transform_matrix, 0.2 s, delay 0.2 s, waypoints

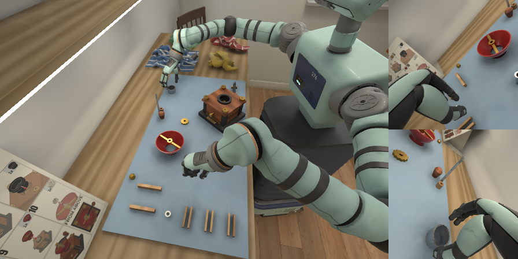R 636 -203 60, 0 0 -100, 78 62 0, 51, tips 13 8 105, 20 71 106, 5 71 105. L 569 323 142, -2 1 -100, -97 25 3, 5, tips 13 -26 104, 13 -52 105, 5 -37 63. Camera 598 555 594, -6 -65 -76, -100 9 0
right matrix: -0.624 0.782 -0.004 0.636 0.782 0.624 0.003 -0.203 0.005 -0.001 -1.000 0.060; gripper: 0.051; thumb: 0.013 0.008 0.105; index: 0.020 0.071 0.106; middle: 0.005 0.071 0.105
left matrix: -0.246 -0.969 -0.024 0.569 -0.969 0.246 0.014 0.323 -0.008 0.026 -1.000 0.142; gripper: 0.005; thumb: 0.013 -0.026 0.104; index: 0.013 -0.052 0.105; middle: 0.005 -0.037 0.063

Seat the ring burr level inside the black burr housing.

right matrix: -0.624 0.782 -0.004 0.636 0.782 0.624 0.003 -0.203 0.005 -0.002 -1.000 0.040; gripper: 0.040; thumb: 0.013 0.014 0.105; index: 0.020 0.065 0.106; middle: 0.005 0.065 0.105
left matrix: -0.246 -0.969 -0.024 0.568 -0.969 0.246 0.014 0.323 -0.008 0.026 -1.000 0.141; gripper: 0.006; middle: 0.005 -0.037 0.062
